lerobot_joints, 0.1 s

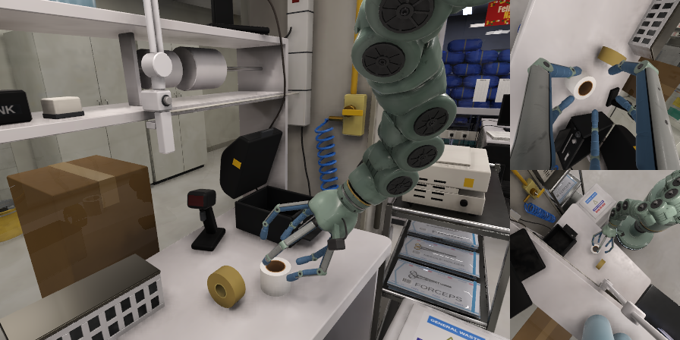R joints -8 12 -27 36 -35 -23 75, 478 225 960, 40 53 -75, 83 13 54, 90, tips 0 -51 191, 49 -16 192, 30 41 191, -30 41 191, -49 -16 192. Torso joints 227. Camera -64 380 1331, 94 -17 -31, -19 -98 -3
{"j1.pos": -7.5, "j2.pos": 12.2, "j3.pos": -26.5, "j4.pos": 35.7, "j5.pos": -35.2, "j6.pos": -23.1, "j7.pos": 74.6, "grip.pos": 49, "thumb_x.pos": 0.0, "thumb_y.pos": -51.5, "thumb_z.pos": 191.3, "index_x.pos": 48.7, "index_y.pos": -15.8, "index_z.pos": 191.6, "middle_x.pos": 30.1, "middle_y.pos": 41.5, "middle_z.pos": 191.4, "ring_x.pos": -30.0, "ring_y.pos": 41.2, "ring_z.pos": 191.3, "little_x.pos": -49.0, "little_y.pos": -15.9, "little_z.pos": 191.6, "t1.pos": 227.0}

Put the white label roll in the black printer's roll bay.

{"j1.pos": 1.5, "j2.pos": 12.1, "j3.pos": -27.9, "j4.pos": 34.7, "j5.pos": -42.1, "j6.pos": -24.1, "j7.pos": 72.7, "grip.pos": 50, "thumb_x.pos": 0.0, "thumb_y.pos": -51.3, "thumb_z.pos": 191.3, "index_x.pos": 48.6, "index_y.pos": -15.8, "index_z.pos": 191.4, "middle_x.pos": 29.6, "middle_y.pos": 41.1, "middle_z.pos": 191.4, "ring_x.pos": -29.4, "ring_y.pos": 40.7, "ring_z.pos": 191.3, "little_x.pos": -49.0, "little_y.pos": -15.8, "little_z.pos": 191.5, "t1.pos": 226.6}
